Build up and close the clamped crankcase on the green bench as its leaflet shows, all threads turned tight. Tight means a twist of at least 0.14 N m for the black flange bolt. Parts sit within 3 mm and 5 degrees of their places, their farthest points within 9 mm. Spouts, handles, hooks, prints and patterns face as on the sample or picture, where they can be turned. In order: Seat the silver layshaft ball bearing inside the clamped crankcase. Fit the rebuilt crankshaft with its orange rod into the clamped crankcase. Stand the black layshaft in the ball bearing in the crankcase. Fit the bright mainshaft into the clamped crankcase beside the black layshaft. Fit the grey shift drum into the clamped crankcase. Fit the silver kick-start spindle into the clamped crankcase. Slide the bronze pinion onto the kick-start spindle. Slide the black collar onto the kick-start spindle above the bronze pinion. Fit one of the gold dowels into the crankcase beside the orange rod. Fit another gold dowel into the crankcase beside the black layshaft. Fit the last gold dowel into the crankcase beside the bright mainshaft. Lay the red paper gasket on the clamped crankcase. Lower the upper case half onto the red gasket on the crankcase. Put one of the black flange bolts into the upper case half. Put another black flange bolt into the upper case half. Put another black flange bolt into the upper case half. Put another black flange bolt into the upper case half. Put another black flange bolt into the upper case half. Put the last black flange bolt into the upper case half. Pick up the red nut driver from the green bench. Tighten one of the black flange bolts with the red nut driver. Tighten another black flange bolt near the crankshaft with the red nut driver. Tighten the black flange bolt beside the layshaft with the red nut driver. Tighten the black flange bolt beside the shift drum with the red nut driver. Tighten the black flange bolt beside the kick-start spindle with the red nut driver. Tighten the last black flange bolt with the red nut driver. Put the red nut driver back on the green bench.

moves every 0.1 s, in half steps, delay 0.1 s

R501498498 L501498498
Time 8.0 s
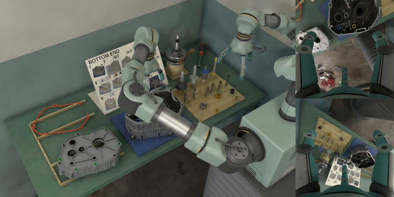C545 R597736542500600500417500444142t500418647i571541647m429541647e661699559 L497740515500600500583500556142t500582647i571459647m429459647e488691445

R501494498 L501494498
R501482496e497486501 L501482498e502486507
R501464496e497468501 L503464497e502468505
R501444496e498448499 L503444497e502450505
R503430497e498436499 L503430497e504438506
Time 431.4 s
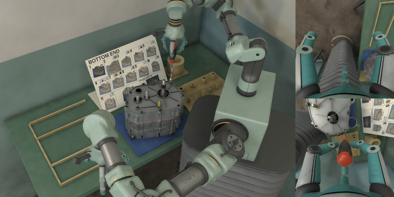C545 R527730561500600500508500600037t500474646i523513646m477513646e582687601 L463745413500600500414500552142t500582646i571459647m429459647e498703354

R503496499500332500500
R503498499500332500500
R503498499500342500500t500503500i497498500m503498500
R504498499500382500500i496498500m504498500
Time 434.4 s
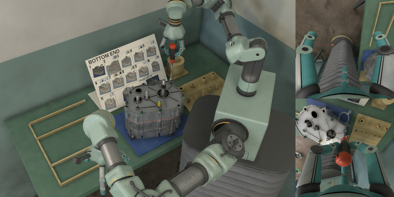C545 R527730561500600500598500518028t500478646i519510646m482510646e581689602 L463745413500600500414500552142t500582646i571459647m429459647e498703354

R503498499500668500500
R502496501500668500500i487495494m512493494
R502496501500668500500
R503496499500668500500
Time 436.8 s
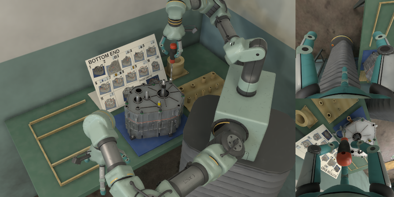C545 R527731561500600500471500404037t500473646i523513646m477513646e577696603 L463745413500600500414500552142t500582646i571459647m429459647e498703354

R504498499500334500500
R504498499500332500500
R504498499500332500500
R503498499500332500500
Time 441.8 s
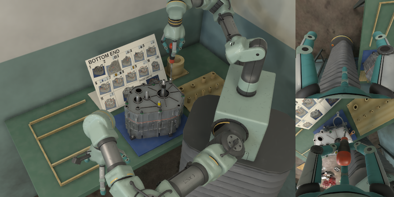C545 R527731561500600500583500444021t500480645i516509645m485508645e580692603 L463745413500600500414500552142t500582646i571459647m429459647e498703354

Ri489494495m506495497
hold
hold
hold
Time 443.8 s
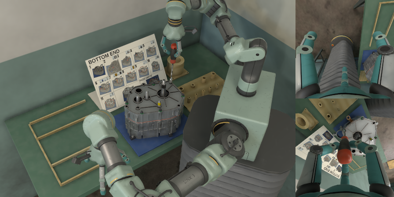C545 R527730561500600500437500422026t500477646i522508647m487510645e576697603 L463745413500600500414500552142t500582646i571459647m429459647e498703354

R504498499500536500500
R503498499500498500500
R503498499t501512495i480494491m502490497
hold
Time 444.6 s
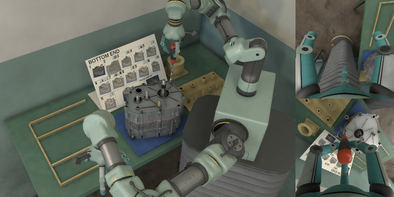C545 R527730561500600500431500428026t500478646i521509646m485508645e576698603 L463745413500600500414500552142t500582646i571459647m429459647e498703354

Rt500499500i501500500m499500500
Rt500498500i501501500m498500500
Rt500497500i502501500m497501500
Rt500497500i501501500m497501500
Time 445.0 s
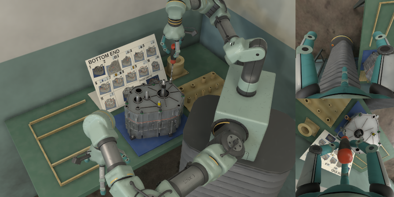C545 R527730561500600500430501428031t500475646i524510647m484509645e576698603 L463745413500600500414500552142t500582646i571459647m429459647e498703354

Ri501501500
Ri500502500m496503500
Rt500501500m496503501
R502498501500482500500t500500501i499502500m496503501
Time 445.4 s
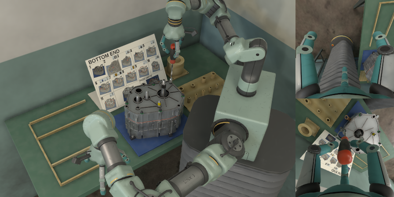C545 R527730561500600500430501428035t500473646i524511647m481511645e576698603 L463745413500600500414500552142t500582646i571459647m429459647e498703354

R502498501500458500500i499502500
R502498501500436500500
R503500499500424500500
R503500499499436502500
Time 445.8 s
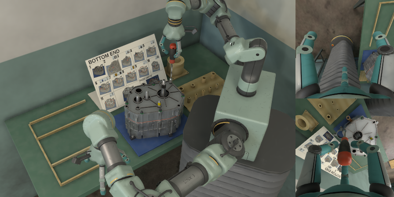C545 R527730561500600500447501415037t500473647i523513647m478513646e576697603 L463745413500600500414500552142t500582646i571459647m429459647e498703354

hold
hold
R502498501500494500500t500503500i498499500m501499501
Rt500506500i495497500m504498501
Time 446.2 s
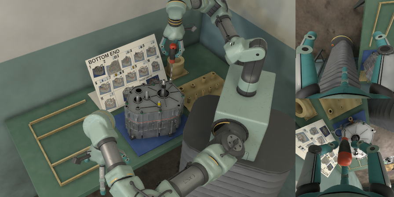C545 R527731561500600500468500405037t500473647i523513647m478513646e577696603 L463745413500600500414500552142t500582646i571459647m429459647e498703354

Rt500506500m504497500
Rt500505500i495497500m505497500
Rt500504498i495497497m506497497
Rt500508496i489494495m511494495
Rt500511494i486492492m514492492
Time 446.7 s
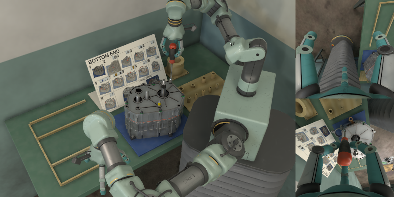C545 R527731561500600500468500405029t500478647i520511647m480512648e577696603 L463745413500600500414500552142t500582646i571459647m429459647e498703354

Rt500512495i485492493m514492493
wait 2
R504486499
R503476499500496500500
R500466500500480500500
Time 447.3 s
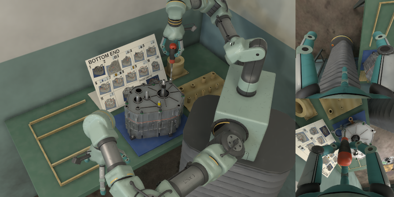C545 R527731561500600500468500405027t500479646i519511647m482511646e577696603 L463745413500600500414500552142t500582646i571459647m429459647e498703354

R494464498500458500500
R488466498500422500500t500509496i488492494m510494495
R482472498500392500500
R478478496500368500500i488491493
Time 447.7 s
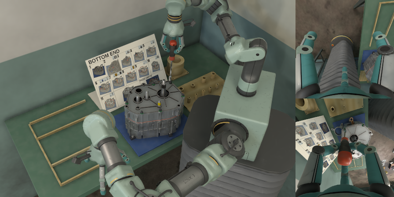C545 R526726561500600500486500401022t500481646i517510646m485509645e577692602 L463745413500600500414500552142t500582646i571459647m429459647e498703354

R475482497500356500500i488490493
R475486497500350500500
R475488497500348500500
R474490497500348500500
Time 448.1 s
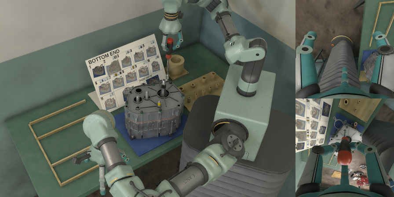C545 R522723560501600500555499417024t500480646i518511646m484509646e575687600 L463745413500600500414500552142t500582646i571459647m429459647e498703354

R474490497502348501500
R474492497499348502500
R474494495499346502500
R474496495500346500500i486488492m511494495
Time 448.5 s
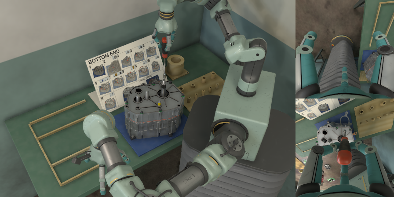C545 R517722560501600500599499483026t500479647i519511647m484510646e573683597 L463745413500600500414500552142t500582646i571459647m429459647e498703354

R474496495500346500500
R474498495500348500500
R472500496500348500500
R472502496499348502500
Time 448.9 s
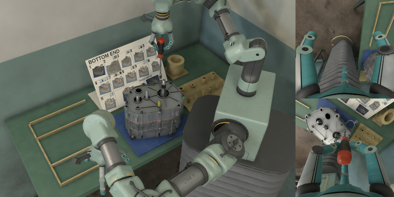C545 R512722559501600500573499569026t500479647i519511647m484510646e570679594 L463745413500600500414500552142t500582646i571459647m429459647e498703354

R474504495500348500500
R476506496500354500500
R478510496500366500500
R484516496500396500500
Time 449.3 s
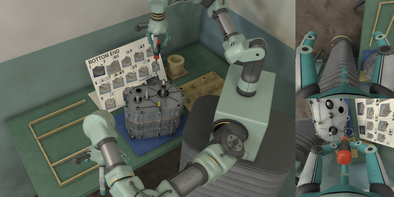C545 R508723558501600500511500599026t500479647i519511647m484510646e568678592 L463745413500600500414500552142t500582646i571459647m429459647e498703354

R490520498500432500500i487487492
R496516499500464500500
R500510500500482500500
hold
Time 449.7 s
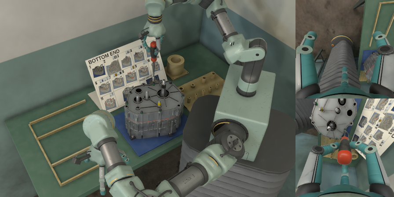C545 R505726558501600500465500594026t500479647i520510647m484510646e566678592 L463745413500600500414500552142t500582646i571459647m429459647e498703354

Rm509493496
hold
hold
hold
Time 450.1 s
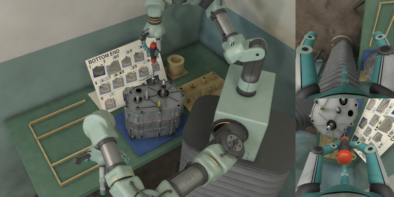C545 R505726558501600500462500592026t500478647i520510647m484510646e566678592 L463745413500600500414500552142t500582646i571459647m429459647e498703354

R504498501499506502500
R504500499499518502500
R504502499500530500500
R504502499500536500500t501513495i485488492m508493496
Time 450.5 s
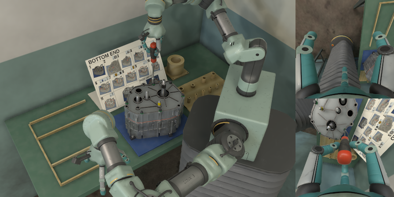C545 R505727558500600500466500594026t500478647i520510647m484510646e566679592 L463745413500600500414500552142t500582646i571459647m429459647e498703354

R504504499500532500500
R504504499500522500500
R504504499
hold
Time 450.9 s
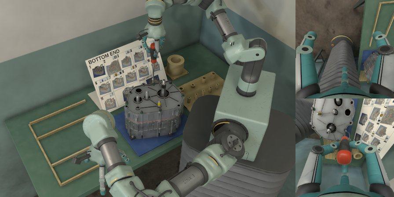C545 R506727558500600500481500598026t500478647i520510647m484510646e566680592 L463745413500600500414500552142t500582646i571459647m429459647e498703354

R504502499500508500500
R502504501500518500500t501513494m507494496
R502504501500510500500
R502506501498484499500
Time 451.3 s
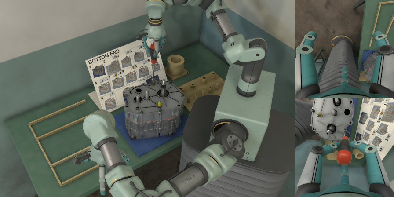C545 R506728558500600500486500599026t500478647i520510647m484510646e566680593 L463745413500600500414500552142t500582646i571459647m429459647e498703354

R504506501498474499500
R504508501500486500500
R502498501500500500500
R502498501500506500500t501513495m506494497
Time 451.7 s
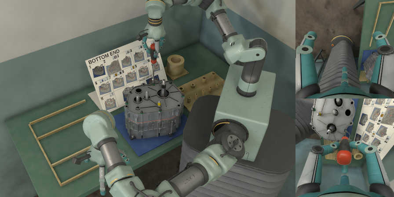C545 R506728557500600500479500598026t500478647i520510647m484510646e566680593 L463745412500600500414500552142t500582646i571459647m429459647e498703354

hold
hold
hold
hold
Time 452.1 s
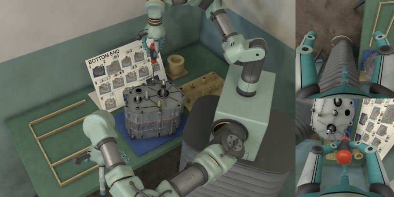C545 R506728557500600500482500598026t500478647i520510647m484509646e566680593 L463745413500600500414500552142t500582646i571459647m429459647e498703354

R504496501
R504492501
R504490501
R504488501
R504488499
hold
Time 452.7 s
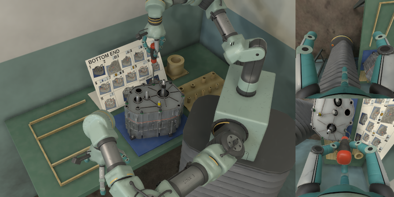C545 R506727558500600500482500598026t500478647i520510647m484509646e566679592 L463745413500600500414500552142t500582646i571459647m429459647e498703354

hold
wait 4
R504498501t501514494i486487492m505495497
R506500502
R506502502
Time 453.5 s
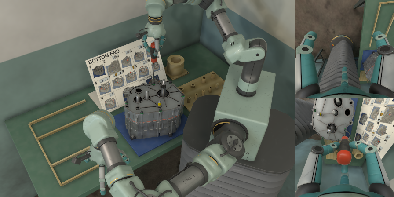C545 R506726558500600500482500598026t500478647i520510647m483509646e566679592 L463745413500600500414500552142t500582646i571459647m429459647e498703354

R506504502
R506504502
R506504500
R504504499
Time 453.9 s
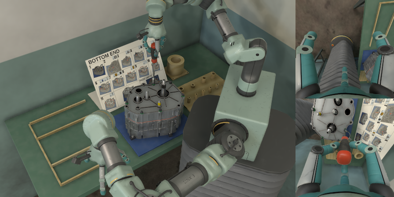C545 R506727558500600500482500598026t500478647i520510647m483509646e567680593 L463745413500600500414500552142t500582646i571459647m429459647e498703354

R504504499
R502502501500506500500
R502502501500518500500
R502502501500510500500
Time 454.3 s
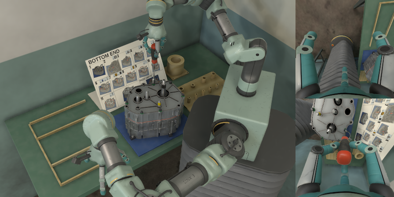C545 R506728558500600500485500599026t500478647i520510647m483509646e567680593 L463745413500600500414500552142t500582646i571459647m429459647e498703354

R503504499500486500500
R504504499500474500500
R504506501500486500500
R504506501500502500500
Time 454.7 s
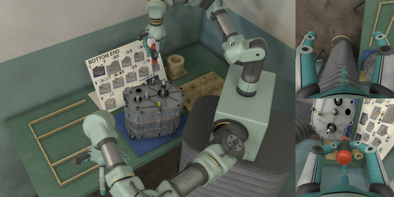C545 R506728558500600500479500598026t500478647i520510646m483509646e567680593 L463745412500600500414500552142t500582646i571459647m429459647e498703354

hold
R502498501500498500500
R502498501500496500500
hold
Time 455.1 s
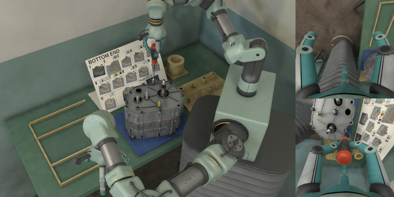C545 R506728558500600500481500598026t500478647i519510646m483509646e567680593 L463745412500600500414500552142t500582646i571459647m429459647e498703354

R504498501
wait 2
R504498501500502500500
R502498501500520500500
R502498501500544500500
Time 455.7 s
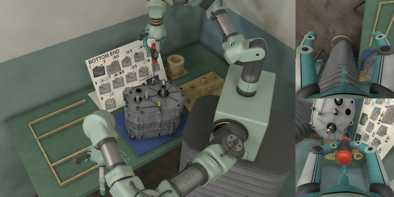C545 R506728558500600500480500598026t500478647i519510646m483509646e567680593 L463745413500600500414500552142t500582646i571459647m429459647e498703354

R502498501500562500500
R503498499500572500500
R504498499500576500500
R504498499500578500500
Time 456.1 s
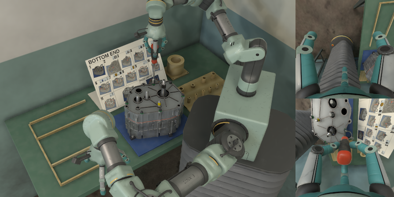C545 R506728558500600500507500600026t500478647i519510647m483509646e567681593 L463745413500600500414500552142t500582646i571459647m429459647e498703354

R504498501500578500500
R502500501500578500500
R502500501500578500500
R502500501500574500500
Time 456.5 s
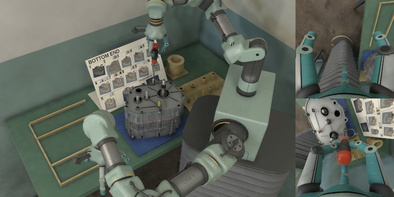C545 R506728558500600500547500588026t500478647i520510647m483509646e566682594 L463745413500600500414500552142t500582646i571459647m429459647e498703354

R504500501500556500500
R504502501
R504502499
R503502499
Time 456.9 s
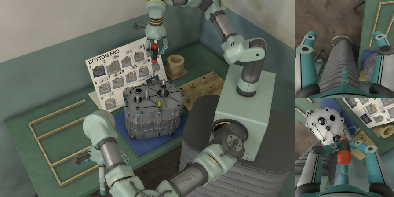C545 R506728558500600500573500568026t500478647i520510647m483509646e566683594 L463745413500600500414500552142t500582646i571459647m429459647e498703354

R503502499
hold
hold
hold
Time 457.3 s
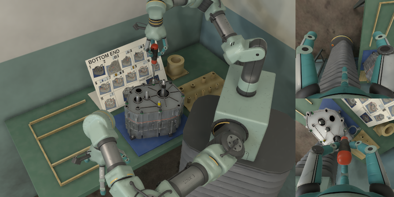C545 R506729558500600500574500567026t500478647i520510647m483509646e566683594 L463745413500600500414500552142t500582646i571459647m429459647e498703354

R502498501500546500500
R502498501500592500500
R499498502500632500500
R499498502500646500500
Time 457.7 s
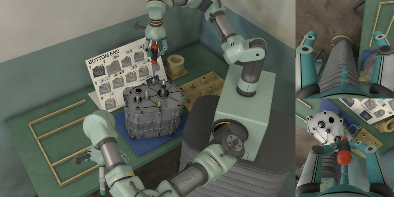C545 R506729558500600500589500545026t500478647i520510647m483509646e565685595 L463745413500600500414500552142t500582646i571459647m429459647e498703354

R497498501500652500500
R500496500500654500500
R500496500502654501500
R503496499500654500500
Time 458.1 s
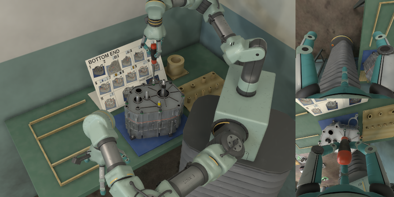C545 R506729558500600500597500477026t500478647i520510647m483509646e564686595 L463745413500600500414500552142t500582646i571459647m429459647e498703354

R503496499500654500500
R503498499500654500500
R502498501500656500500
R502498501500656500500
